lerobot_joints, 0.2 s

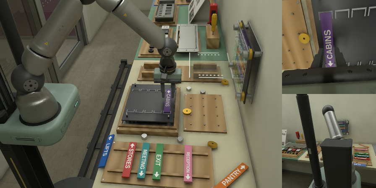R joints -36 39 -23 100 21 44 93, 541 174 77, 0 0 -100, -100 0 0, 29. Torso joints 539. Base. Camera 609 -786 786, -15 79 -59, 99 14 -7
{"j1.pos": -36.2, "j2.pos": 39.3, "j3.pos": -23.0, "j4.pos": 100.5, "j5.pos": 21.0, "j6.pos": 44.4, "j7.pos": 92.6, "grip.pos": 26, "t1.pos": 538.6, "forward.pos": 0.0, "left.pos": 0.0, "turn_left.pos": 0.0}

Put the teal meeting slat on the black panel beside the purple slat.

{"j1.pos": -35.1, "j2.pos": 36.5, "j3.pos": -23.8, "j4.pos": 102.4, "j5.pos": 20.0, "j6.pos": 45.3, "j7.pos": 91.0, "grip.pos": 26, "t1.pos": 538.5, "forward.pos": 0.0, "left.pos": 0.1, "turn_left.pos": 0.0}
